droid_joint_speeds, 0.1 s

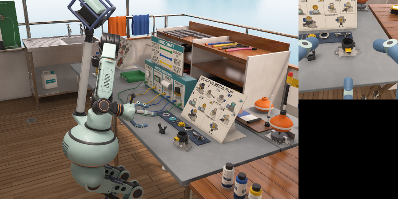R joints 113 15 133 73 91 -29, 78 -355 219, 93 -13 -34, -29 -84 -46, 92, tips 0 -59 147, 44 26 147, -44 26 147. Torso joints 154. Base. Camera -593 -1580 883, 45 81 -38, 88 -48 0

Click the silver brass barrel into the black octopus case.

[-0.37, -0.05, -0.28, -0.21, -0.20, 1.28, 0.49, 0.000, 0.029, 0.000, -0.030, -0.017, 0.000, 0.030, -0.017, 0.000, 0.000, 0.000, 0.000, 0.00]
